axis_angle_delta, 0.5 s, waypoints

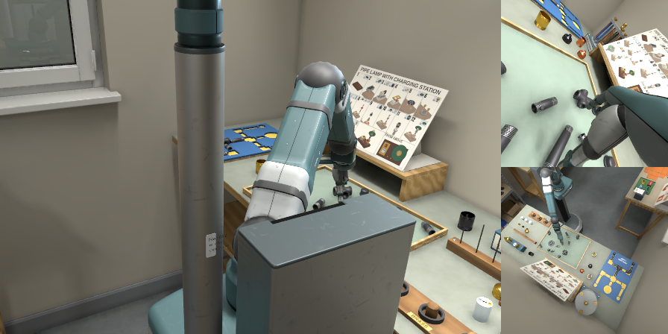R 460 -521 88, -10 -11 -99, 75 -67 0, 70, tips 15 -11 123, 15 104 124, 7 43 74. Base. Camera -513 367 743, 79 -45 -41, -49 -87 3

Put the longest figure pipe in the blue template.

position: 0.1 0.0 0.0; rotation: -0.22 0.90 -0.37 0.1; gripper: 7.0; thumb: 0.0 -0.1 0.0; index: 0.0 -0.1 0.0; middle: 0.0 0.0 0.0
base: -3.3 0.0 -0.1
